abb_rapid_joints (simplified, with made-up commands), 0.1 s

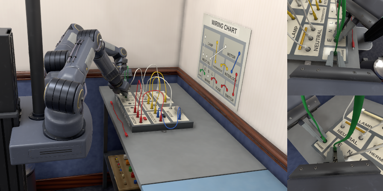R joints -69 87 -16 64 -44 10 62, 421 389 57, 49 48 -73, 70 -71 0, 11. L joints 70 60 48 65 -25 80 -120, 428 460 58, 0 -64 -77, -100 1 -1, 11. Torso joints 533. Base. Camera 11 -1308 750, 27 89 -37, 96 -27 6
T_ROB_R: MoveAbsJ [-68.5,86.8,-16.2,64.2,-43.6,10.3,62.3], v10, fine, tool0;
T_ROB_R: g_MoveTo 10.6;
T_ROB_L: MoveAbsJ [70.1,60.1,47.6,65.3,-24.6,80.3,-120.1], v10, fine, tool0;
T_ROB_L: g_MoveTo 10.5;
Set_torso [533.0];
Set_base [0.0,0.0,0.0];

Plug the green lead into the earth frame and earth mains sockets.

T_ROB_R: MoveAbsJ [-68.4,86.7,-16.0,64.3,-43.6,10.3,62.2], v10, fine, tool0;
T_ROB_R: g_MoveTo 25.6;
T_ROB_L: MoveAbsJ [70.4,59.4,47.6,66.5,-24.8,79.2,-119.9], v50, fine, tool0;
T_ROB_L: g_MoveTo 25.5;
Set_base [0.2,0.2,0.0];
